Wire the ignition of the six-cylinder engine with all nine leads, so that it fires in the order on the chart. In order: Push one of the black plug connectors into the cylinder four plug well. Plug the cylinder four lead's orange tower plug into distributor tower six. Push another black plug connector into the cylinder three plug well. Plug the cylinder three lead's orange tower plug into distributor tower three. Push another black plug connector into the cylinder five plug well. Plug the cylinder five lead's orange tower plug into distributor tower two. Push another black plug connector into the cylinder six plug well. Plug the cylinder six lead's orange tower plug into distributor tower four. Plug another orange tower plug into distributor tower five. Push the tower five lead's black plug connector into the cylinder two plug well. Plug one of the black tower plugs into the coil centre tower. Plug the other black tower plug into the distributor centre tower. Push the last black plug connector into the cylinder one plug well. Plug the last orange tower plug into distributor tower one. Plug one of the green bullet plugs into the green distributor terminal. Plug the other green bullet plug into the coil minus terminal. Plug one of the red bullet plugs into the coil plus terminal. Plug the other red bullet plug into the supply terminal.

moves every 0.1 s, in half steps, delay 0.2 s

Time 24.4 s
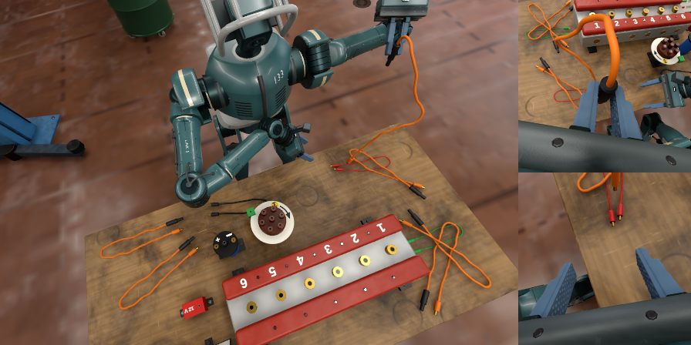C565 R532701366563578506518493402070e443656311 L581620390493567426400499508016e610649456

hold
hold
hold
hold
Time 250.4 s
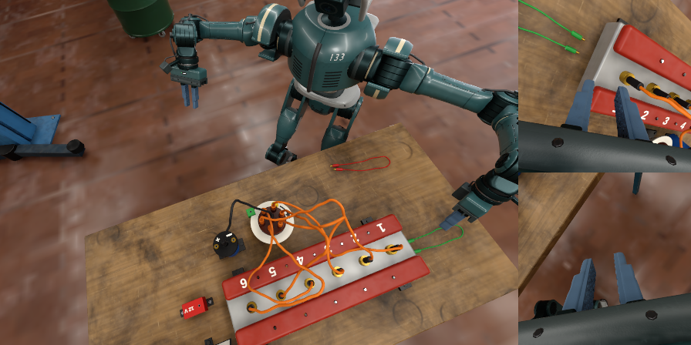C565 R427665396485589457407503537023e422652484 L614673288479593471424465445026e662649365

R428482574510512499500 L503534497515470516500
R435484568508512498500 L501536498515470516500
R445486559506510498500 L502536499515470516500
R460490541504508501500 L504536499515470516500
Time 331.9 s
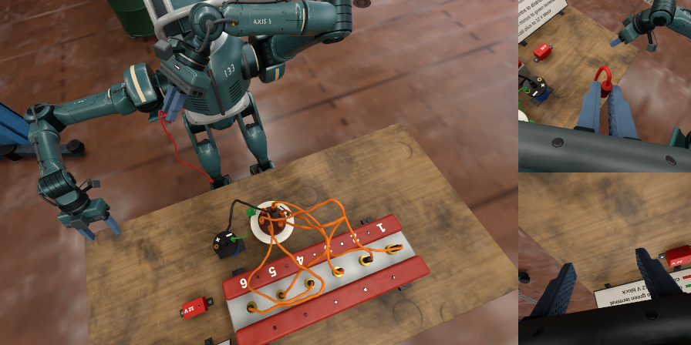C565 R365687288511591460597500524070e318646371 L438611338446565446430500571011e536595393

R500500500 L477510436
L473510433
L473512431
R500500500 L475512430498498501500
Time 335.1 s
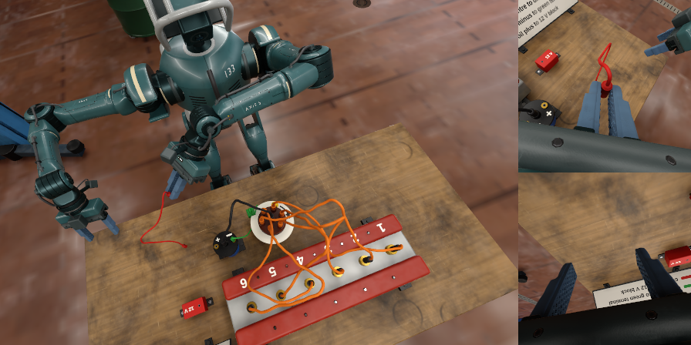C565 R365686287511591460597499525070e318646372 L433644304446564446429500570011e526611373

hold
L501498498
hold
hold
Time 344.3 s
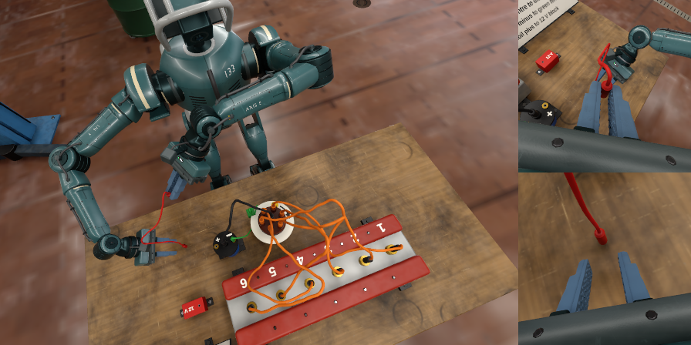C565 R407724284563577512517501402032e338660340 L433644303446564446429500571011e526611373

hold
hold
hold
R509498502502500499500
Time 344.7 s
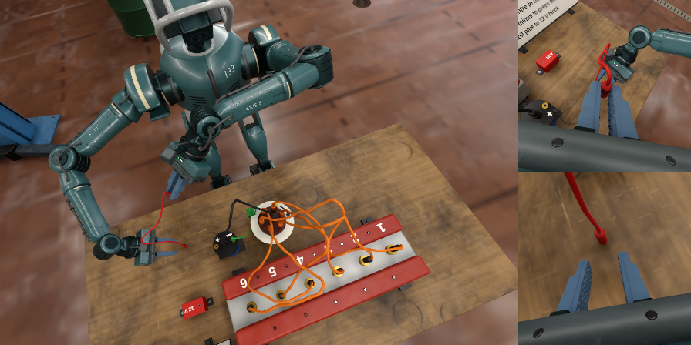C565 R407724284563577512517501401032e338660340 L433644303446564446429500570011e526611373

R517496501
R528496502
R532498503
R528504504
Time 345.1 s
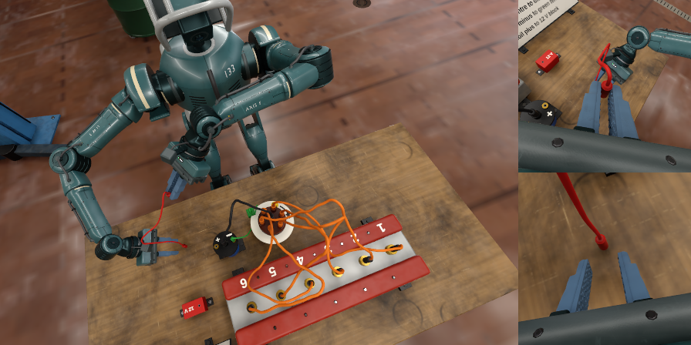C565 R410723284563577512517502402032e339661340 L433644303446564446429500570011e526611373

R522510504
R514512504
R509510502
hold
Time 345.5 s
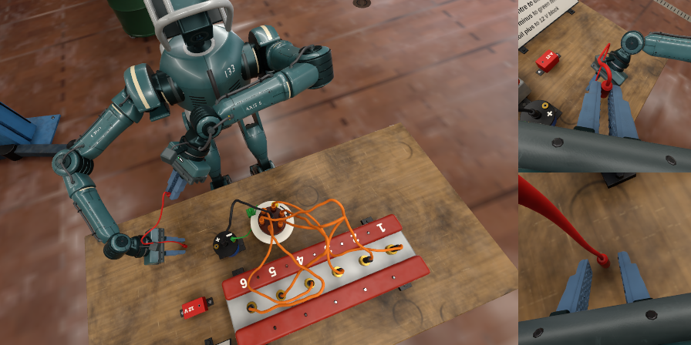C565 R416725285563577512517502402032e341662338 L433644303446564446429500570011e526611373

hold
R500500500500500500468
hold
hold
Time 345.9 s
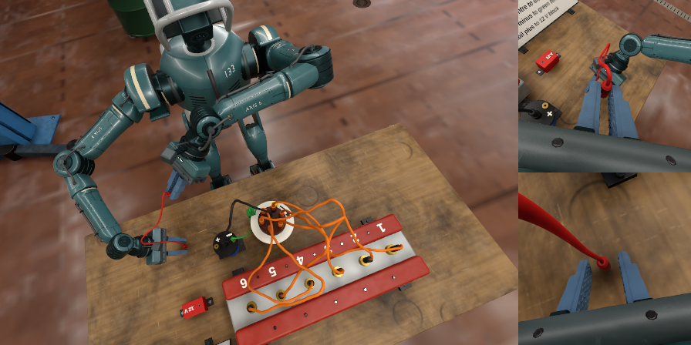C565 R416726285563577512517502402032e341662338 L433644303446564446429500571011e526611373

hold
hold
hold
hold
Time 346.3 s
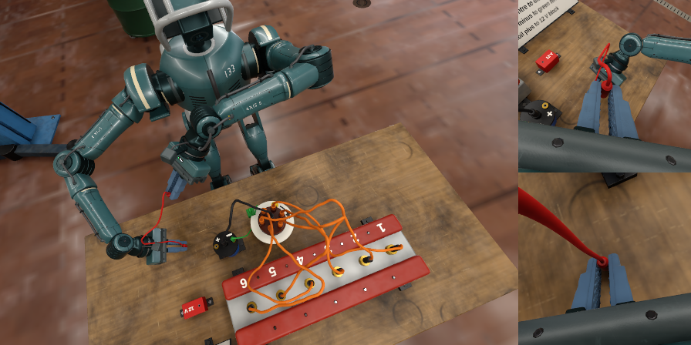C565 R416726285563577512517502402011e341662338 L433644303446564446429500570011e526611373

hold
R496494499 L502504499500496500500
R491484497501502502500 L504510499500492500500
R488470493501506504500 L509522495500484500500
R490460488500510506500 L512530490502474499500
R498452480500514506500 L515538487501470498500
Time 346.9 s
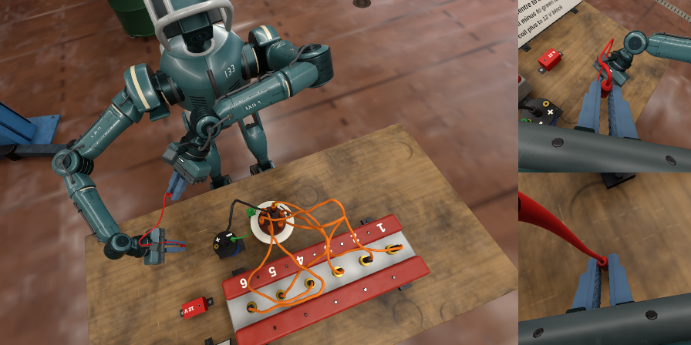C565 R415723285562577512516502401010e341662338 L434646303449564443426500567011e526610373

R510450472500518508500 L518542484501468498500e468474505
R519450461498520509500 L521544481499466498500e467480502
R527452450498518507500 L523542479499464498500e466488498
R532462440499518502500 L523542480500464500500e464496492
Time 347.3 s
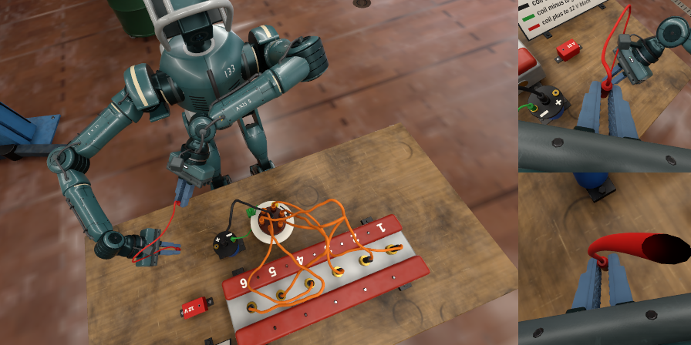C565 R416713280559581505505503400010e340658338 L437654300463565434413501549011e521606374

R536472433498516501500 L523540480498464501500e464500490
R539482428498516499500 L521536481498464501500e464502490
R540488425497516497500 L520534482498464501500
R540492425496518495500e560496465 L518532482498464501500
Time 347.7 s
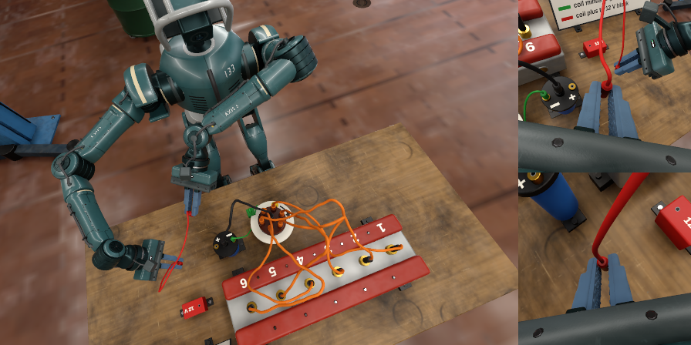C565 R422706266557582497492501400010e348656331 L442663296482565426403501525011e514604373

R540496425496520493500 L516532483498464499500
R536502426495520491500 L514528483498464499500
R531508430497520489500 L512528484498466501500
R525514438497520489500 L514536477498466501500e466540477
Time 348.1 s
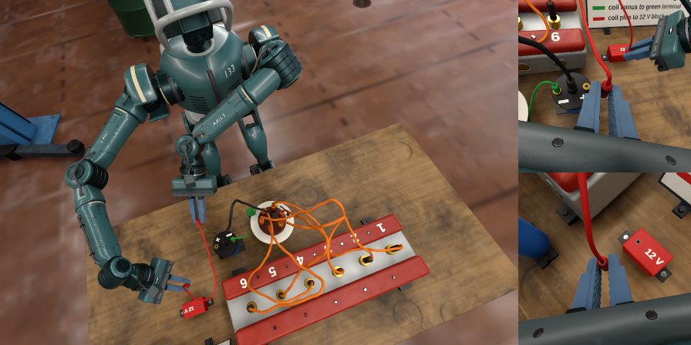C565 R431705250559580487479500402010e361656324 L445670292503564423400502498011e505607370

R519522452499516490500 L517542468496468501500e478564467
R512528469498510494500 L518552461496474501500e489580464
R504530484 L516556462498482501500e495584468
R501522496499502498500 L513552473498488501500e497572476
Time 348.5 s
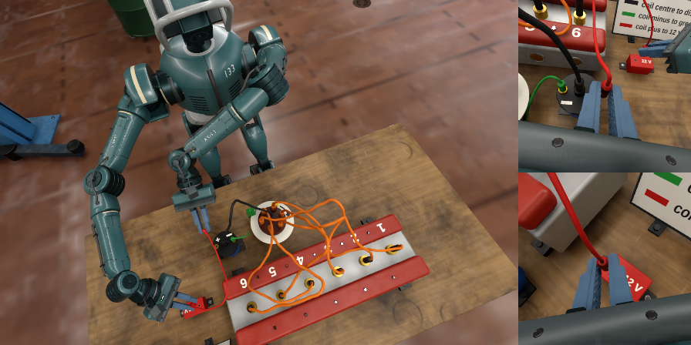C565 R436708238563575478467500406010e373659320 L449678286521562425403501474011e497615365

R500512500 L508542485498494501500e504556484
R500506500500500500500 L502530493
L501518498
L500508500500500500500
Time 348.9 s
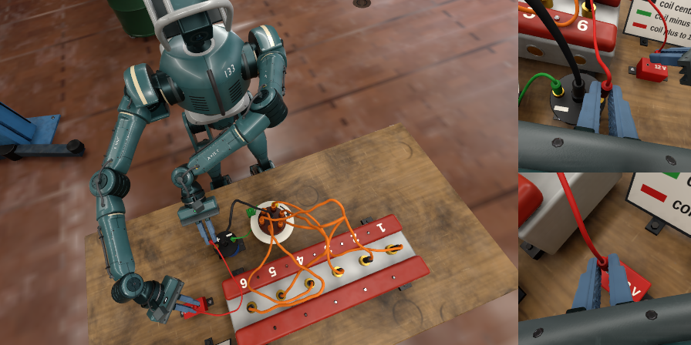C565 R436712237563574477466500406010e376662320 L451688281527562426406500466011e497631360

hold
hold
hold
hold
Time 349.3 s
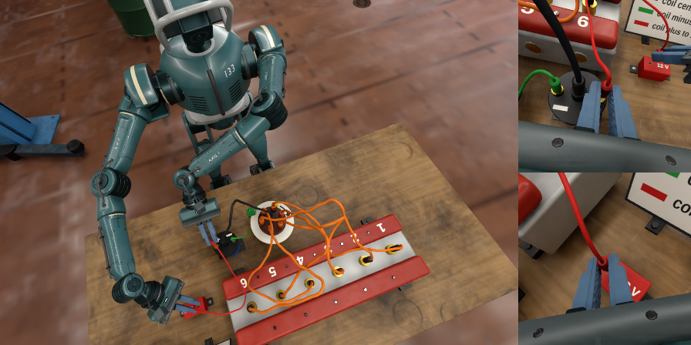C565 R436712237563574477466500406010e377662320 L451690281527562426406500466011e497633359

hold
R501508502 L501510498
R499516502 L503520495498500501500e505522496
R498518501 L501520498e509528495
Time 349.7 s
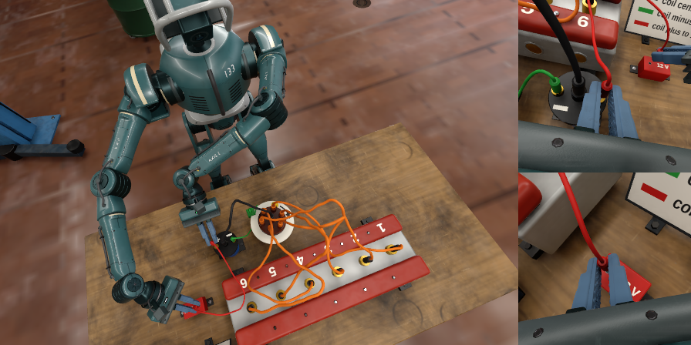C565 R436712237563574477466500406010e377662320 L451690281527562426406500466011e497633359

R500514500 L502514499e505524494
R502512499 L500512500
R500514500 L500514500
R500512500 L500510500500500500500
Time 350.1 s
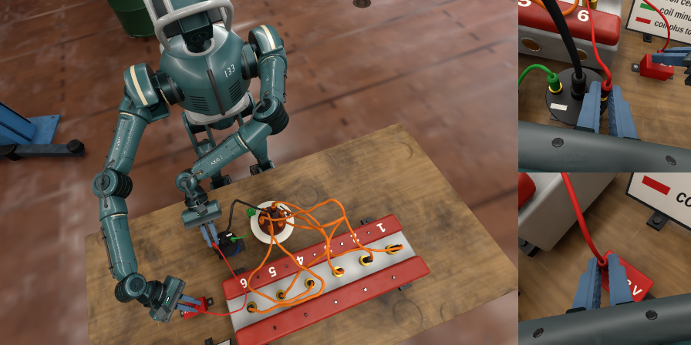C565 R436716237563574477466500406010e377663320 L452694280527561425406500466011e498637358

L500508500
R500508500502500501500
hold
hold
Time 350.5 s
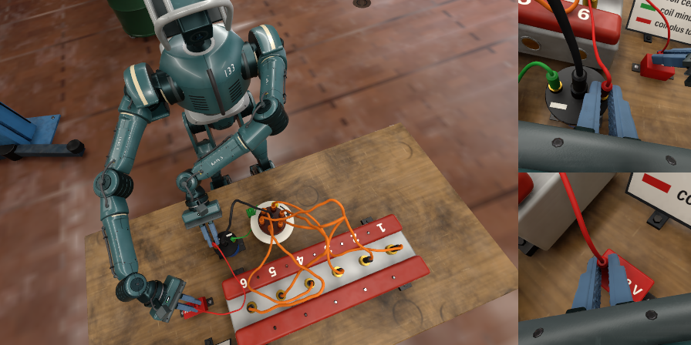C565 R436716237563574477466500406010e377664320 L452695280527560425406499466010e498639358

hold
hold
hold
R500520500
R500530500
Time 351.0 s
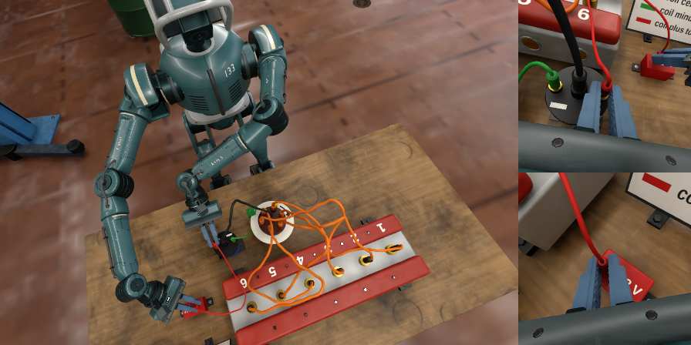C565 R436716237563574477466500406010e378664320 L452695280527560425406499466010e498639358

R500536500
R500540500
R500536500
R500532500
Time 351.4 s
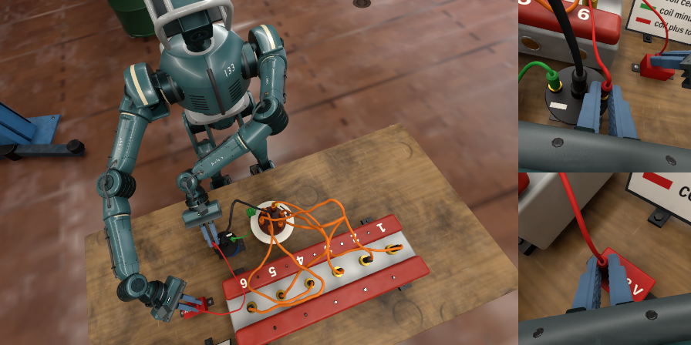C565 R436718237564573477466500406010e379665320 L452695280527560425406499466010e498639358

R500516500
R500500500
R500498500
hold
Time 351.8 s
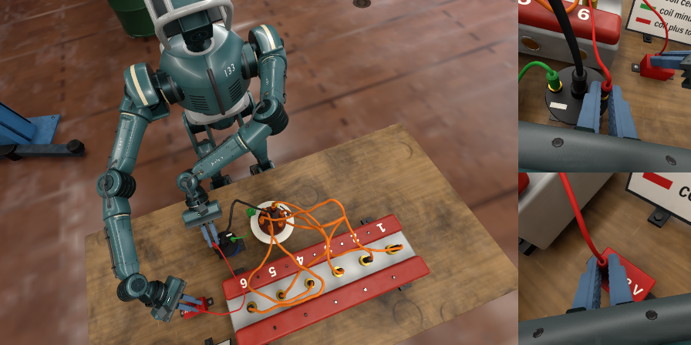C565 R436718237564574477466500406010e379665320 L452695280527560425406499466010e498639358

hold
R500496500
R500500500 L500512500
R500504500 L500522500
R500506500 L500532500
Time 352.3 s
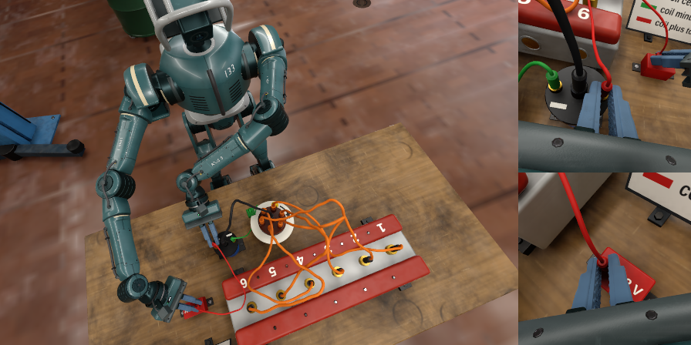C565 R436718237563575478466501406010e378665320 L452695280527560425406499466010e498639358

L499538498
L500540500e501528498
hold
L499524502
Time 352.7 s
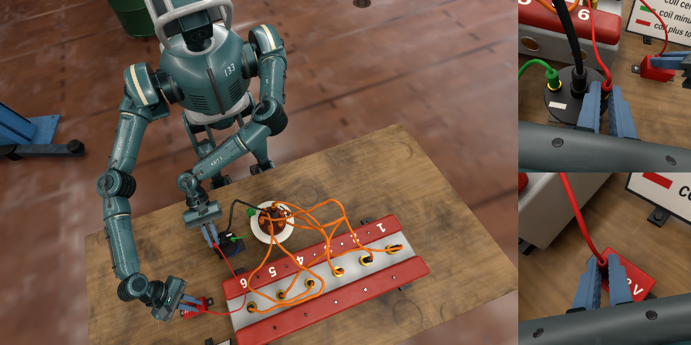C565 R436718237563574477465500406010e379665320 L452696280528558423406499465011e497640358

L499504502e508506500
L499496502
L499494502
hold
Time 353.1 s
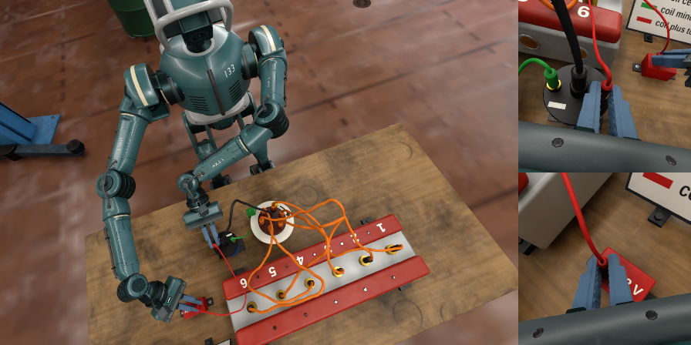C565 R436718237563574478466501406010e378665320 L452696280527560425406499466011e498642358

hold
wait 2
L499498502
R500506500500500500510 L498502501500500500510
hold
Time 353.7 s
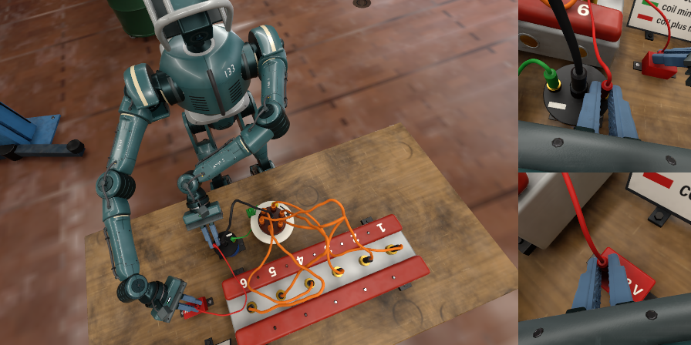C565 R436718237563574478466501406010e378665320 L452696280527561425406499466011e499642358

L498502501
hold
L501502502
R496500501 L499498504
R490496503 L498492509
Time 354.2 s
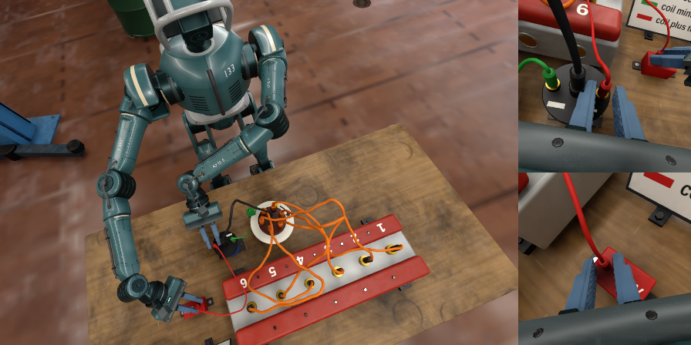C565 R436718237564574478466501406020e379665320 L451697280527561425406499466020e499642358

R481484506 L495482518
R473472508 L490474528
R462460513498500501500e446476508 L486464536
R453452518e434468516 L486456544
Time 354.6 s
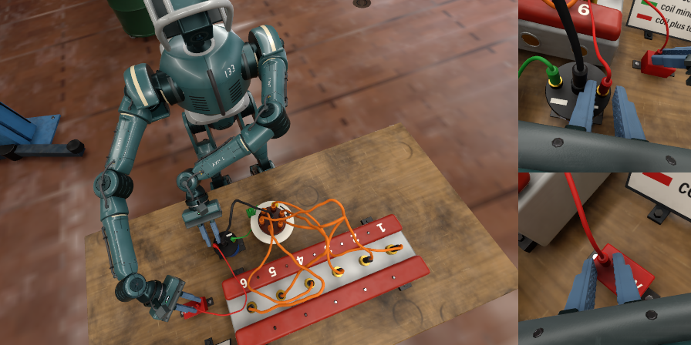C565 R434717238563574478466501406020e376665320 L451695282527561425406499466021e499641358

R450448528 L487454554
R453450539 L490462564
R459456556 L496476576e514472506
R462460574 L504488589500498500540e519474507
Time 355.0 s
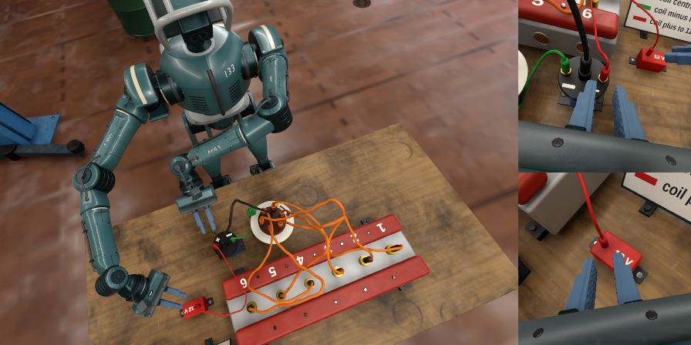C565 R425708242563574477465500406020e362659324 L448686291526561425406499466021e501635359

R465466586 L508496596500500500540e521480506
R465466592500498500540 L512500595500500500540e518486505
R466466596500498500540 L512502588501498498540
R466466596500498500540 L510502576502498499540
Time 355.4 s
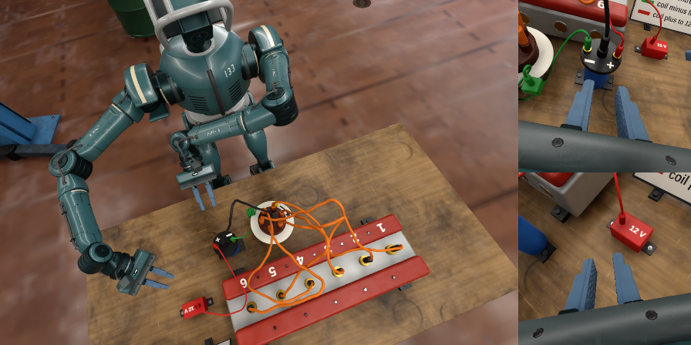C565 R416699257563574477465500406020e344654334 L448682309526561425406499466030e505629360

R468470589502500499540 L506502555500500500540
R473474575502500499540 L504502532500500500540
R482484551502498499540 L502502514502498499540
R490490528500498500540 L499502504502498499535
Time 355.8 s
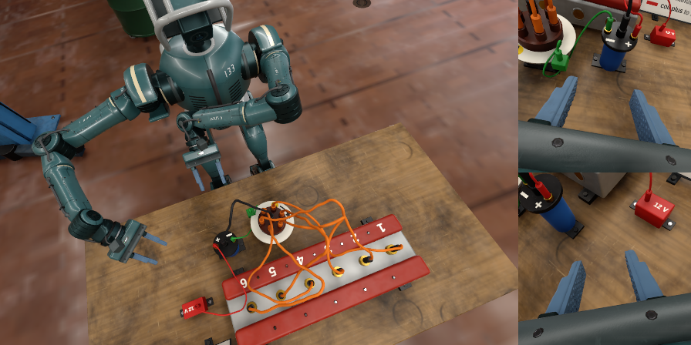C565 R409692277563574477465500406052e329651349 L450682325526561425406499466066e507628360

R498496513500498500540 L499500498500500500500
hold
R500500500
hold
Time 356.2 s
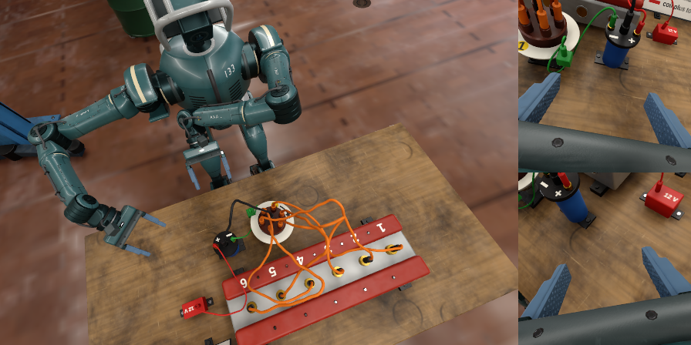C565 R407689284563574477466500406088e325649356 L450682327527561425406499466102e507628360

hold
hold
L501502502
hold
L498502501
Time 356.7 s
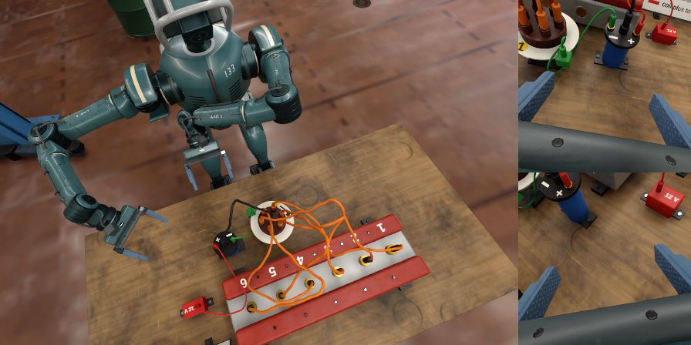C565 R407689285563574477466500406110e325650356 L450682327527561425406499466110e507628360

hold
hold
hold
hold
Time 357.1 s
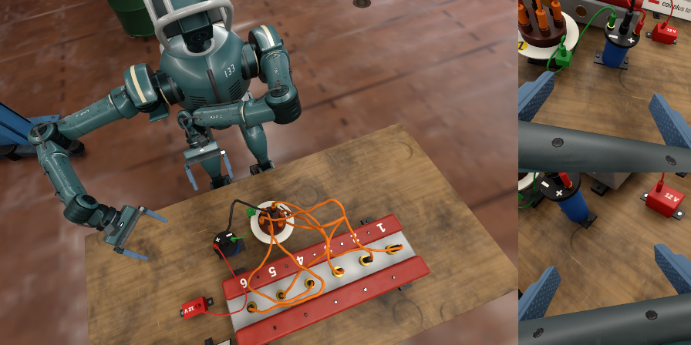C565 R407689285563574477466500406110e325650356 L450683327527561425406499466110e507629360

hold
hold
hold
hold
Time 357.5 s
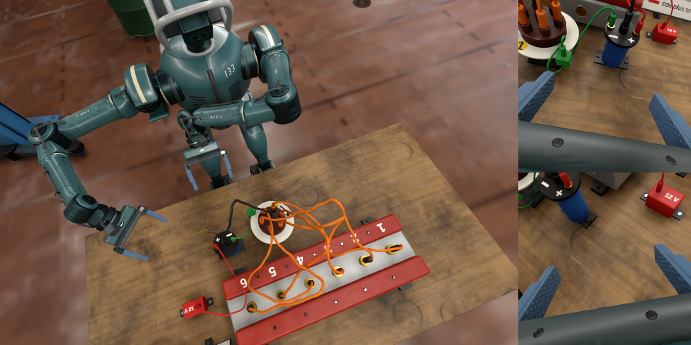C565 R407689285563574477466500406110e325650356 L450683327527561425406499466110e507629360

hold
hold
hold
hold
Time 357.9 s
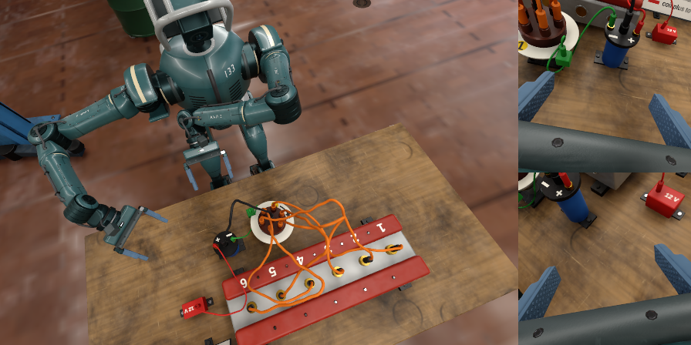C565 R407689285563574477466500406110e325650356 L450683327527561425406499466110e507629360

done
